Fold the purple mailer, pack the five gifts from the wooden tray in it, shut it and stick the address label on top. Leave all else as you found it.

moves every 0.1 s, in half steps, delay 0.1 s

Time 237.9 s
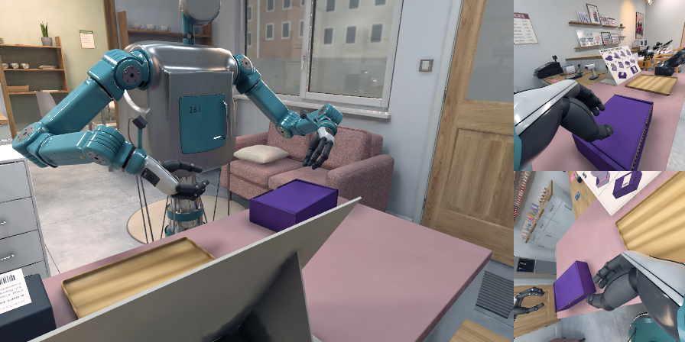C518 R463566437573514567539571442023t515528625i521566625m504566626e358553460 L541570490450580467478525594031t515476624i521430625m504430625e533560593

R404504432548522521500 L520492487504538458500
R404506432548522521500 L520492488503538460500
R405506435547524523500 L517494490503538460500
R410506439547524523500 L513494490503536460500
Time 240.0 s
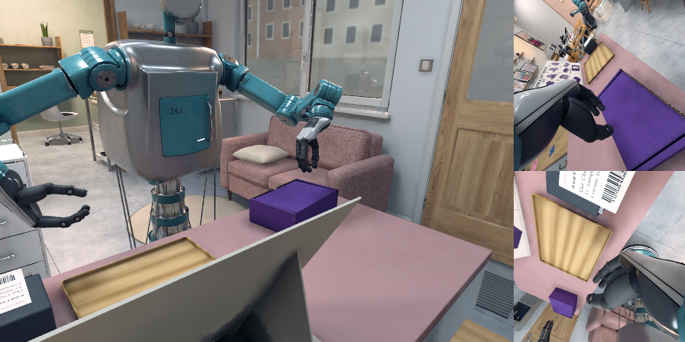C518 R408567395592503539494600506024t515528625i521566625m504566626e328536437 L533568470514598489564500577031t515477624i521430625m504430625e524541555

B492438501
B492438500
B492440500
B493445500
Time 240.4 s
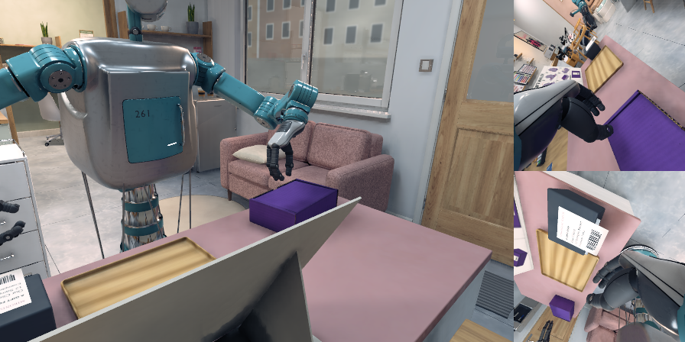C518 R390567378592503539494600507024t515528625i521566625m504566626e312536423 L514568453514598489564500577031t515477624i521430625m504430625e508541541

B493451500
B494460500
B496469500
B498480500
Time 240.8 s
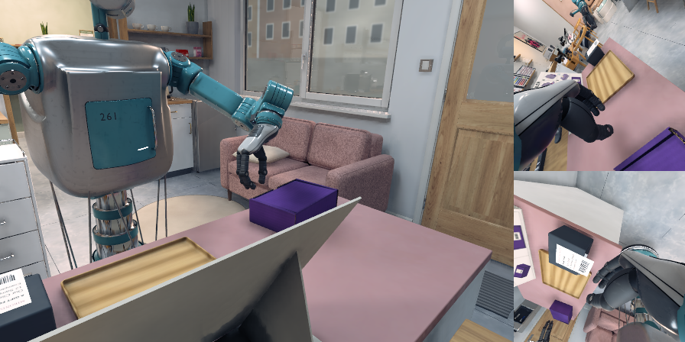C518 R372567362592503539494600507024t515528625i521566625m504566626e293536406 L496568437514598489564500577031t515477624i521430625m504430625e489541524

B499491500
hold
hold
hold
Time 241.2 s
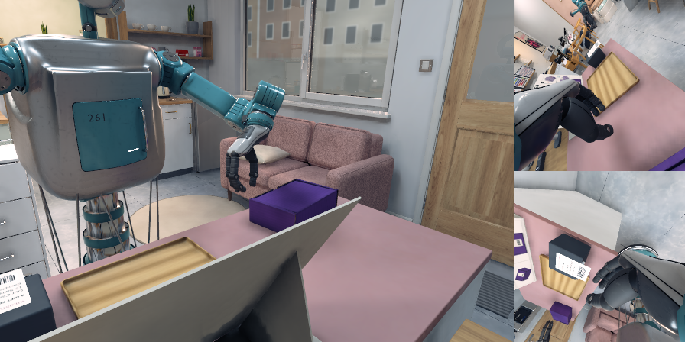C518 R369567359592503539494600507024t515528625i521566625m504566626e291536404 L493568435514598489564500577031t515477624i521430625m504430625e487541522

hold
hold
hold
R502530501
